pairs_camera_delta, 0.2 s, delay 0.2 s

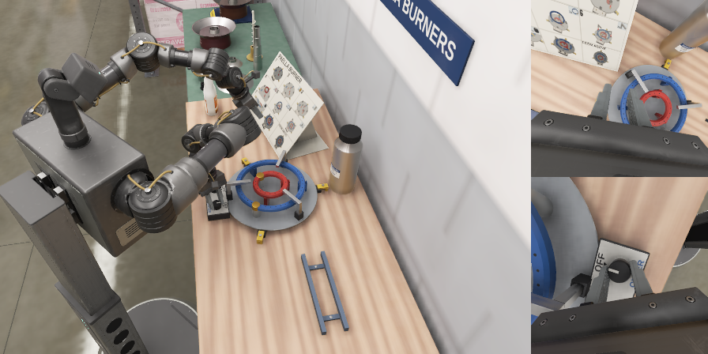R -188 101 1580, 17 82 54, -78 45 -44, 34. L -29 -246 1581, 47 46 75, 40 65 -65, 27. Base. Camera 2138, -1 -70 -71

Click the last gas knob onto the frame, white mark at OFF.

R: position x=-1 y=-4 z=-2 rotation rx=+0.1 ry=+0.1 rz=-0.1 grip=+14 | L: position x=+0 y=+0 z=+0 | base forward=+0 left=+0 turn_left=+0.0
